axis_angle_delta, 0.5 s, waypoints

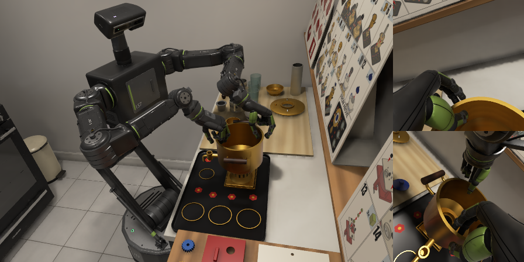R 467 -24 204, -1 2 -100, 81 59 0, 18, tips 15 30 124, 24 63 126, 6 63 125, -10 40 66, -22 39 59. L 600 81 203, 20 -25 -95, -80 -60 -1, 17, tips 15 -31 124, 24 -63 125, 6 -63 125, -10 -40 66, -21 -39 59. Base. Camera 966 -705 827, -54 63 -56, 80 59 -12

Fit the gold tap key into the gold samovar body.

right position: 0.0 0.0 0.0; gripper: 1.8; thumb: 0.0 0.0 -0.1; index: 0.0 0.0 0.0; middle: 0.0 0.0 0.0; ring: 0.0 0.0 0.0; little: 0.1 -0.1 0.1
left position: -0.1 -0.1 2.7; thumb: 0.0 0.1 0.0; index: 0.0 0.0 0.0; middle: 0.1 0.0 0.0; little: 0.0 0.0 0.0
base: 0.0 0.0 0.0
